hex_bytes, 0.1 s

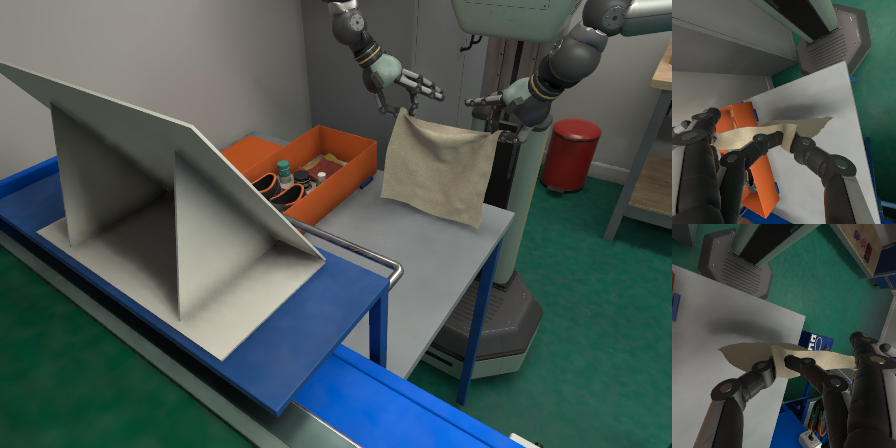R 145 453 1005, 56 83 -8, 81 -56 -18, 0, tips 0 -10 144, 23 80 145, 0 7 145, -23 88 141. L 321 451 878, -26 82 51, 42 57 -71, 0, tips 0 10 144, 23 -78 145, 0 -6 145, -23 -86 142. Base. Camera 711, -3 61 79, 100 5 0

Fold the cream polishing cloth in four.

82B81A804800800800FFF8008008008008008008008008008008008008277EF803800800800FFF800800800800800800800800800800800800800800800
